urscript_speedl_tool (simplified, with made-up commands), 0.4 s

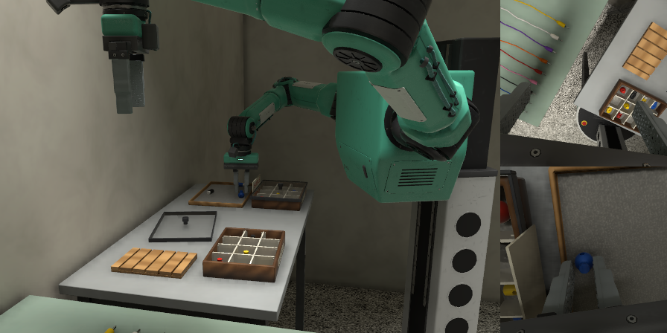R -32 385 1342, -1 100 0, -100 -1 8, 21. L -181 45 643, 0 100 0, -10 0 99, 110. Camera 419, 0 22 97, 100 1 0

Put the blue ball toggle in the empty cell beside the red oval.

right: speedl(in_tool([0.000, 0.000, 0.000, 0.00, 0.00, 0.00]), a=5)
right: rq_move(255)
left: speedl(in_tool([0.000, 0.000, 0.000, 0.00, 0.00, 0.00]), a=5)
left: rq_move(0)
